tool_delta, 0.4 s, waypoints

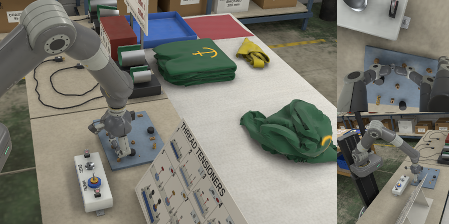R -133 978 1104, -2 100 4, -51 -4 86, 6, tips 0 -16 157, 30 118 163, 0 14 158, -30 118 162. Base. Camera 1872, 3 59 81, 100 -5 0

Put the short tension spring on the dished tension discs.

R543478458499501485494t500502500i500490507m500496499r500487508 B500500500
